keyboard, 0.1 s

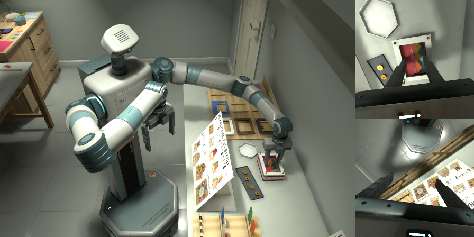R -98 891 861, 0 100 0, 71 0 71, 128. L 459 1164 946, 0 100 0, 100 0 1, 51. Base. Camera 1227, -2 67 75, 100 3 0

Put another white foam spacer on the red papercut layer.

L> f3 z3
